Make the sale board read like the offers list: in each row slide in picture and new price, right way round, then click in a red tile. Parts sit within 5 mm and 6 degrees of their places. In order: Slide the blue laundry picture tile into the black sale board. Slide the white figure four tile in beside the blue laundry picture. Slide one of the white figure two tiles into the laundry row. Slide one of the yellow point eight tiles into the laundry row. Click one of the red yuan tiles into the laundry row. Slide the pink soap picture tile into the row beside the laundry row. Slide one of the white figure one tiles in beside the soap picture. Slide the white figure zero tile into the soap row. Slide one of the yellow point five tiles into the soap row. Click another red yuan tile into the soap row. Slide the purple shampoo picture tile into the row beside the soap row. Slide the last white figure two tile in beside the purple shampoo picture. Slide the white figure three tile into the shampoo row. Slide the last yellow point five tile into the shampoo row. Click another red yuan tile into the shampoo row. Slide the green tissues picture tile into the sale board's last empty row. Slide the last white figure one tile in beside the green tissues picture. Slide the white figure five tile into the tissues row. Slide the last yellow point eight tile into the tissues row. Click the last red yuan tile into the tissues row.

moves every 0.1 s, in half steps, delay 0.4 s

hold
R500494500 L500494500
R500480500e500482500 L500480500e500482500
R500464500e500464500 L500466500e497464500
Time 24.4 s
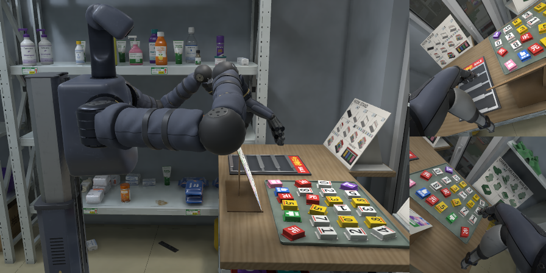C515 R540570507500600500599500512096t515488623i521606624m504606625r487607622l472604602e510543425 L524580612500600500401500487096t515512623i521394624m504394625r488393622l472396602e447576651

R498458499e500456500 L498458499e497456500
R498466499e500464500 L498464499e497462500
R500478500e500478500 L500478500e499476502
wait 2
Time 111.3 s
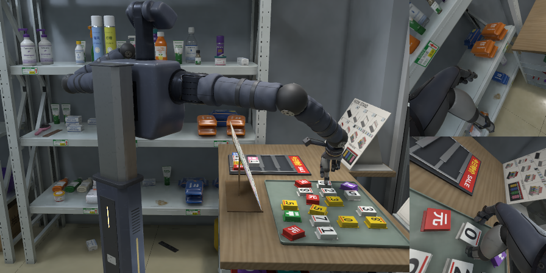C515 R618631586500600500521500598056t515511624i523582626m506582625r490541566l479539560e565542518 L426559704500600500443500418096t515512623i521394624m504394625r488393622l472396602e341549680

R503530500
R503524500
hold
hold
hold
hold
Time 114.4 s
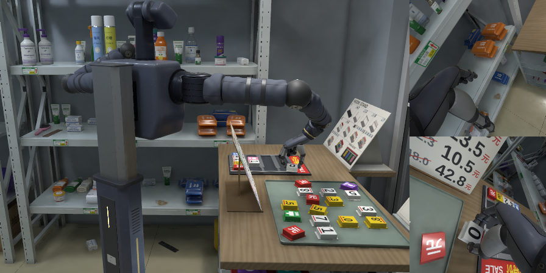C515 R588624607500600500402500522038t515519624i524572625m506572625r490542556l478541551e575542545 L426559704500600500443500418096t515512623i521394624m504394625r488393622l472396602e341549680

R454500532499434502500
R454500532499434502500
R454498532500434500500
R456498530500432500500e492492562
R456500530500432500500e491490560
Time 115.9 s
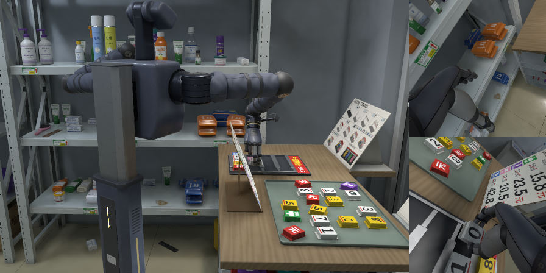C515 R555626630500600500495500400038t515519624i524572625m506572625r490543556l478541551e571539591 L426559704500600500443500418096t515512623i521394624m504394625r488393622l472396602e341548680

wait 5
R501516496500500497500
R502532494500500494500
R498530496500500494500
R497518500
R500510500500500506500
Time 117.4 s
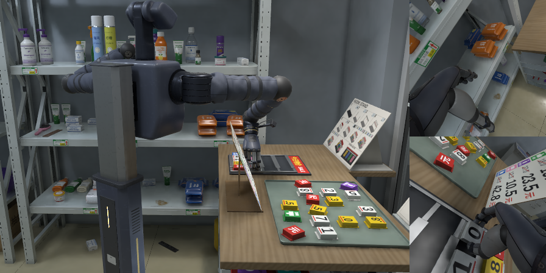C515 R555633630500600499497499400038t515519624i524572625m506572625r490543556l478541551e570543593 L426559704500600500443500418096t515512623i521394624m504394625r488393622l472396602e341549680

hold
Rt504529491m500486495
R500500506
R501500527
R504500548499500502500e481502541
R504500556
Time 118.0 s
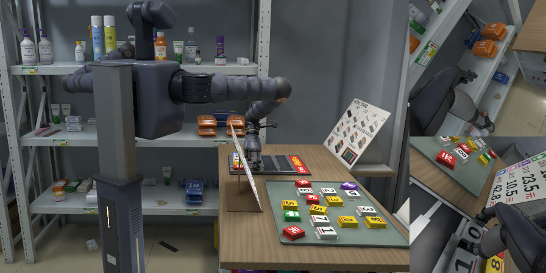C515 R555634631498600499497499400038t515519624i524572625m506572625r490543556l478541551e570544593 L426559704500600500443500418096t515512623i521394624m504394625r488393622l472396602e341549680

R503500552
R502500531
hold
hold
hold
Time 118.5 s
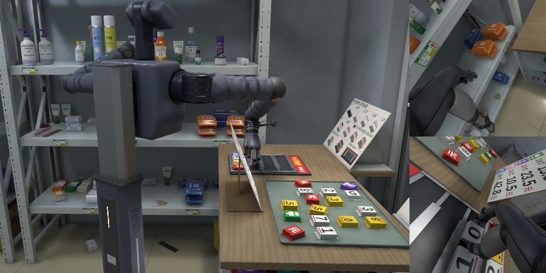C515 R555633640497600499497499400038t515519624i524572625m507572625r490543556l478541551e566545600 L426559704500600500443500418096t515512623i521394624m504394625r488393622l472396602e341548680

R501498498t503522495i498489497m499489496
R501492498t501508499i499496499m500496499
R504474493500502500500t500499500i500501500m500501500
R510456482500508500500t500498500i501502500m500502500
R522458456500522500500t500497500i501504500m500504500
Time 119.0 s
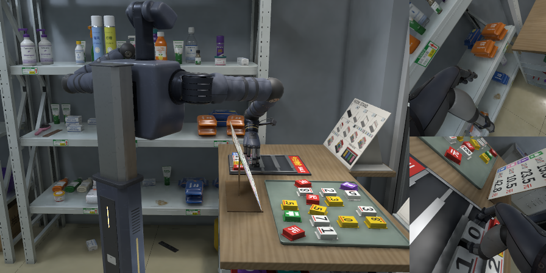C515 R555633643497600499497499400038t515519624i524572625m507572625r490543556l478541551e564546603 L426559704500600500443500418096t515512623i521394624m504394625r488393622l472396602e341548680

R533474428500534500500t500491500i500510500m500510500r500500503l500500503e535476425
R543484403500544500500t500494500r500499504l500499503e539480402
R548490388498552499500r501497505l501498506e536488384
R547496383498556499500r500498506l501499503e527494373
R540498382500556500500l500500503e517500370
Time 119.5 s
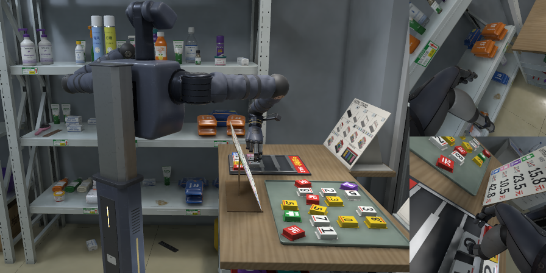C515 R559626636498600499486499401043t515516624i524575625m507575625r490543556l478541551e568542597 L426559704500600500443500418096t515512623i521394624m504394625r488393622l472396602e341548680

R533500381498554499500r500501503l500500502e505502368
R529500380498554499500r500500502e494502369
R523500380497556500500r500500502e482500367
R516500380499556502500l501500501e468504368
R507500377500554500500e455508367
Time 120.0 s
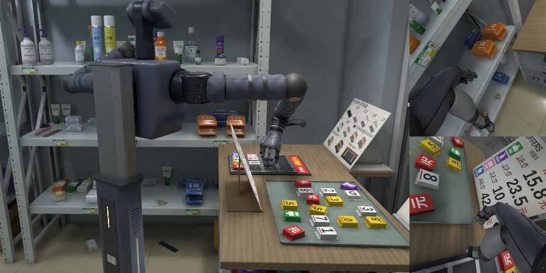C515 R571624606498600500441499419056t515511624i524582625m507583625r490540564l478540557e576539565 L426559704500600500443500418096t515512623i521394624m504394625r488393622l472396602e341549680

R501500375498554499500
R496500375498556499500l500499501
R492502377498554499500
R488512387498548499500e420518406
R489524402498542499500
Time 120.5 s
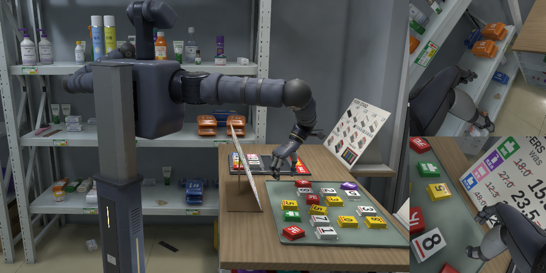C515 R576624574499600500409499459056t515511624i524582625m507583625r490540566l479540559e570540529 L426559704500600500443500418096t515512623i521394624m504394625r488393622l472396602e341549680

R492530430500532500500
R495528454500520500500
R497516479500510500500
hold
R500500500
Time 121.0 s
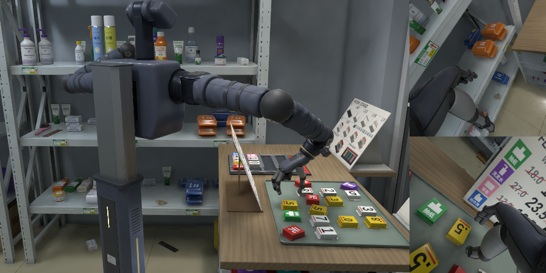C515 R574628544500600500400500503056t515511624i524582625m507583625r490540566l478539560e551544501 L426559703500600500443500418096t515512623i521394624m504394625r488393622l472396602e341549680

hold
R500502500
R502516501
R502528501
R502522501
hold
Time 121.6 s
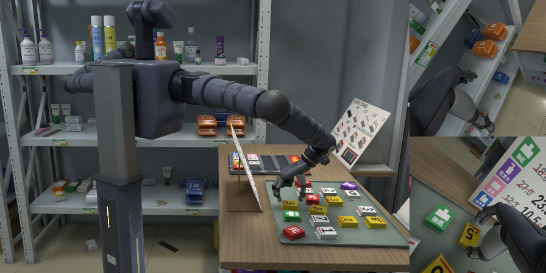C515 R573631540500600500400500510056t515511624i524582625m507583625r490540566l478539560e548544498 L426559704500600500443500418096t515512623i521394624m504394625r488393622l472396602e341549680

hold
hold
R498498499t500509500i500492500m500492500
Rt500503500i500499500m500499500
Rt501512499i500494500m499495499r500500498l500501498
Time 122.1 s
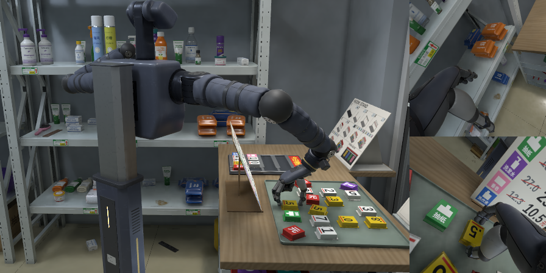C515 R574635540500600500400500510056t515511624i524582625m507583625r490540566l478539560e550544500 L426559704500600500443500418096t515512623i521394624m504394625r488393622l472396602e341549680

R500496500t500504500i500495500m500495500r500500499l501500500
R500486500i500495500m500495500r500500501
R502472501t500506500i500497500m500498500r500500501
R507460516t501519497i499494499m499494498r500501498l500501498
R514456536500498500500t502529492i499489497m499489496r500500497l500500497
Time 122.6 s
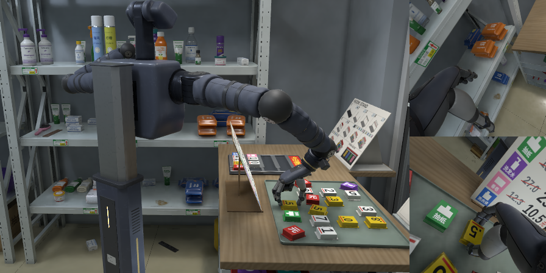C515 R574634540500600500400500510045t515518624i524578625m506579625r490540565l478539559e550544500 L426559704500600500443500418096t515512623i521394624m504394625r488393622l472396602e341549680

R527466567t503528492i499487497m500488496r500500497
R537480595499498502500t503529492i499484497m500485496r500500497l501500497
R543492616t502528492r500500497
R538496625498498499500r500500497l501501498
R526498627r500500497l500500498
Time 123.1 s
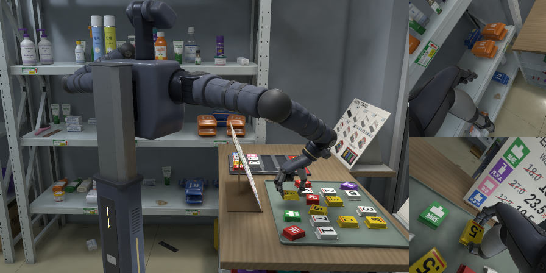C515 R576626545500600501400500509042t515520624i524577625m506577625r490540564l479539557e549543499 L426559703500600500443500418096t515512623i521394624m504394625r488393622l472396602e341549680

R511498625501498498500
R495498620503496500500r500501497l500500498
R479500617
R462500615500498500500
R446500609500498500500r500501499l500501499e522496576
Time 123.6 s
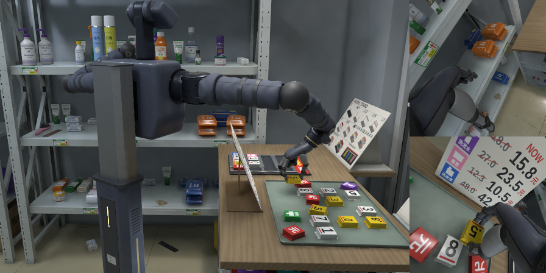C515 R584624577500600499400500507042t515520624i524577625m507577625r490540560l479540554e567541522 L426559704500600500443500418096t515512623i521394624m504394625r488393622l472396602e341549680

R432498608e516494574
R422498604501498498500e510498569
R419506592t503529492r499501499l500501499e508502570
R427512577502498501500
R445514555502498501500
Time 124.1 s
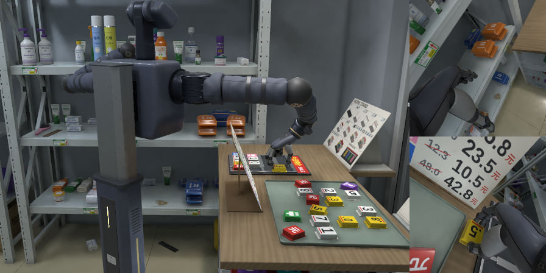C515 R575624608500600499400500505042t515520624i524577625m507577625r490541557l479540552e575540545 L426559704500600500443500418096t515512623i521394624m504394625r488393622l472396602e341549680

R462514536
R482508518
hold
hold
hold
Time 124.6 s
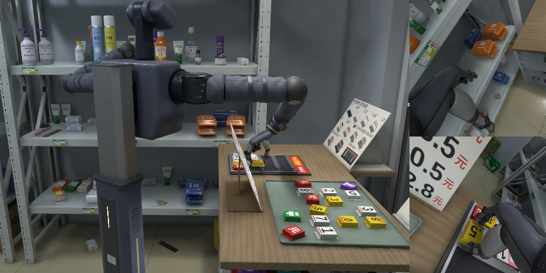C515 R556626629500600499400500503042t515520624i524577625m507577625r490542556l478541551e577541563 L426559704500600500443500418096t515512623i521394624m504394625r488393622l472396602e341548680

hold
R500516497504500493500
R497530497505500488500
R497528497504500493500
R497518500
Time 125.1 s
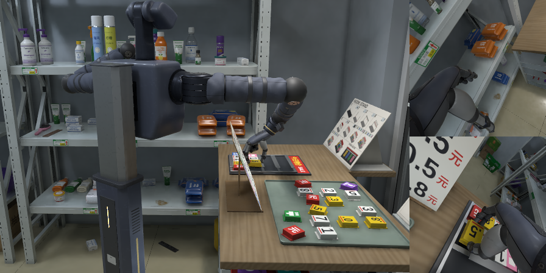C515 R555627630500600500400500503042t515520624i524577625m507577625r490542556l478541551e576542565 L426559704500600500443500418096t515512623i521394624m504394625r488393622l472396602e341548680

R500512500500500506500
R504508501501500511500
R503504505
R501502508
hold
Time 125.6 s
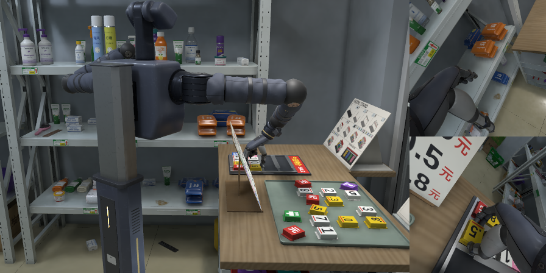C515 R554633630505600502400505503042t515519624i524576625m507577625r490542556l478541551e576544565 L426559704500600500443500418096t515512623i521394624m504394625r488393622l472396602e341548680

R500502503
hold
hold
R502502523e498498530
R503500542500498500500
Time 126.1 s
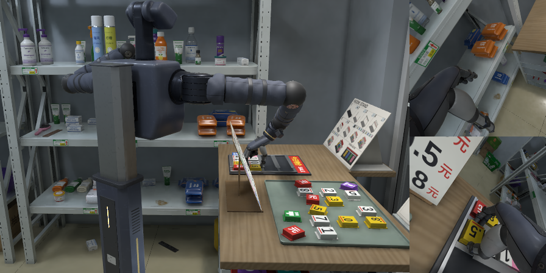C515 R555633631500600503400500503042t516519624i524576625m507577625r490542556l478541551e576545566 L426559704500600500443500418096t515512623i521394624m504394625r488393622l472396602e341548680

R504500551
R502500544
R501500527
hold
hold
hold
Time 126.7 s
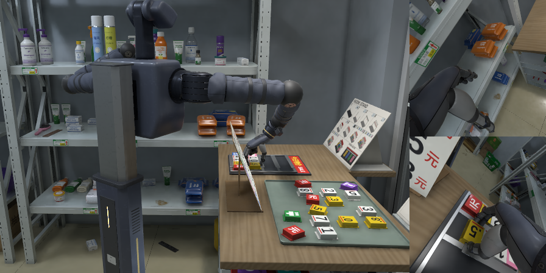C515 R555633640500600503400500502042t516519624i524576625m507577625r490542556l478541551e575546573 L426559704500600500443500418096t515512623i521394624m504394625r488393622l472396602e341549680

R500498500t502522495i498488498m499489497
R501492498t501508499i499496500m500496499
R505474494t500499500i500501500m500501500
R511456483500498500500t500498500i501502500m500502500
R529458459500492500500t500494500i501504500m500504500e507474464
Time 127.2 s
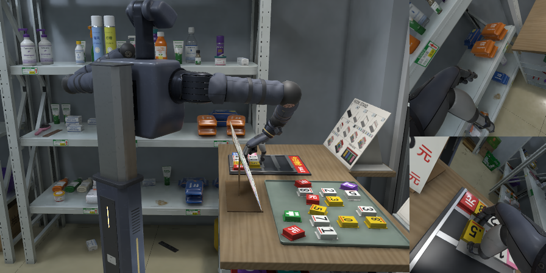C515 R555633642500600503400500502042t516519624i524576625m507577625r490542556l478541551e575546576 L426559704500600500443500418096t515512623i521394624m504394625r488393622l472396602e341549680

R549474437499488502500t500491500i500506500m500506500r500498503l500499501e507480458
R564486418499484502500t499493500i500504500m500504500r500498506l501498505
R573494405497482500500r500498505l500499504
R577498397498482499500l500499503e499496439
R578500396498482499500r500500502l501498503e499494449
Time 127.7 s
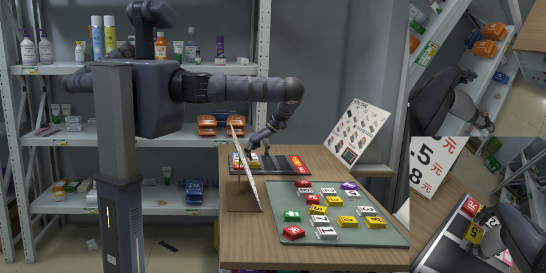C515 R560625636500600503400500498048t516516624i524580625m506579625r490542556l478541551e576542571 L426559704500600500443500418096t515512623i521394624m504394625r488393622l472396602e341549680

R577500397497482500500e496496455
R577504400496482499500t500501500r500500502e496500465
R571514411496482499500r500500502l500500501
R561526423498484499500r500500502l500501501
R544530443498490499500r500500502
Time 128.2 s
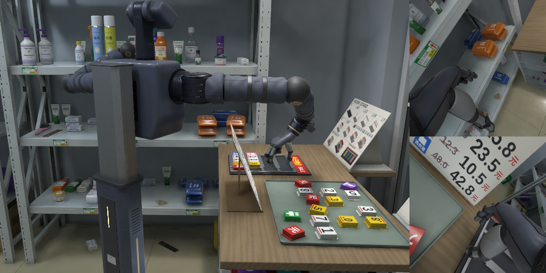C515 R580624610500600502402500482056t515511624i524582625m506582625r490540562l478538556e576540555 L426559704500600500443500418096t515512623i521394624m504394625r488393622l472396602e341549680

R530526462498494499500l500501501
R514516483
R504506495498498499500l500500501
hold
hold
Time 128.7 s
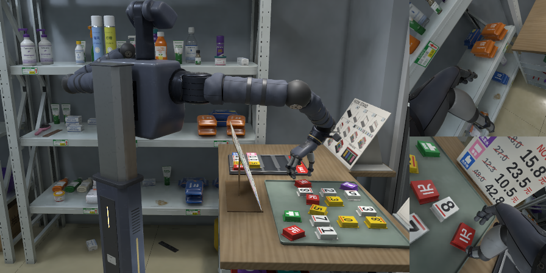C515 R596629589500600500405500470056t515511624i524582625m506582625r490540565l479539558e576543549 L426559704500600500443500418096t515512623i521394624m504394625r488393622l472396602e341549680

R499516502
R499530504
R499522504
R499508502
hold
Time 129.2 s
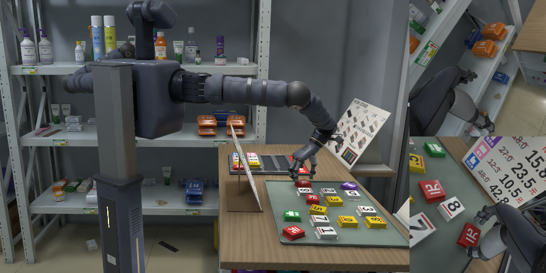C515 R597631588500600500405500468056t515511624i524582625m506582625r490540566l478539559e576544550 L426559704500600500443500418096t515512623i521394624m504394625r488393622l472396602e341549680

hold
R501498498t500504500i499496500m500496500
R501498498t500512500i499488500m500488500
Rt501513499i499493500m500494499r500500499l501501499
R500496500t500501500i500498500m500498500r500501500l501500500
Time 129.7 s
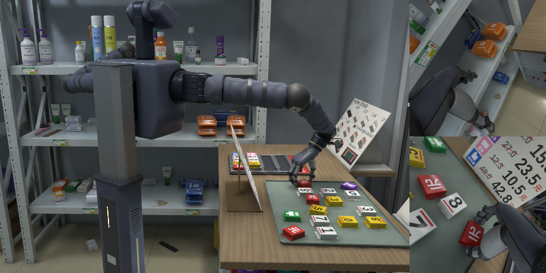C515 R597635589500600500405500469056t515511624i524582625m506582625r490540566l478539559e576546551 L426559704500600500443500418096t515512623i521394624m504394625r488393622l472396602e341549680

R500486500t501516497i499492499m500492498r500500499l500500499
R499472502t503536488i498480495m499481494r500500497l500500498
R488460511500502500500t506553475i497471491m499473489r500500497e500480487
R474454525500506500500m499473489r500500497l501501497e500478487
R451466548500512500500t506553474i498469490m499471488r500500497e501482496
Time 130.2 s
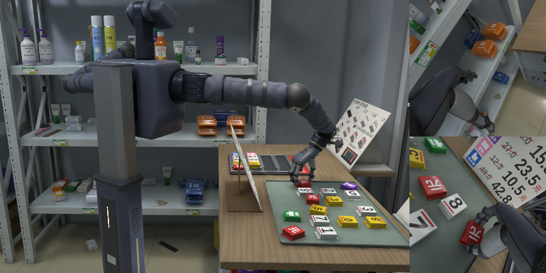C515 R597634588500600500405500469045t515517625i523577626m506577625r490540565l479539559e576545551 L426559704500600500443500418096t515512623i521394624m504394625r488393622l472396602e341549680

R432480568502516501500l501501498e503490508
R419490583500520503500t506551476i498470491m499472489r500500497l500501498
R411496592500522500500t505546480i498474492m499476491l500500498
R407498594500522500500t504540485i498478494m499479493r500501497l500500498e504500535
R407500591502522501500t503533490i498482496m499483495l500501498e505500544
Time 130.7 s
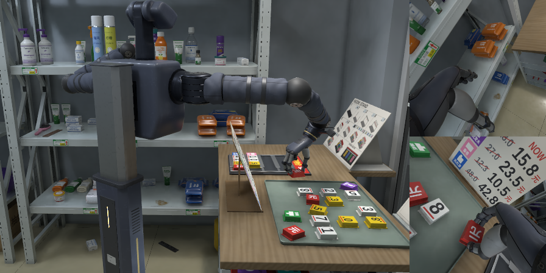C515 R589625596500600500403500474041t515519624i523575625m506575625r490540561l479540555e576541548 L426559704500600500443500418096t515512623i521394624m504394625r488393622l472396602e341549680

R416506583502520501500t502529492i498484497m499485496r500501498l500501498e504502548
R428514572502518501500t502526493i498486497m499486496r500501498e501506545
R448514555502514501500t502525493i499486497l500501499
R466514534502508501500t502531491i499483496m500484495r500501499
R484510515t504543484i498477494m500478493r499502500
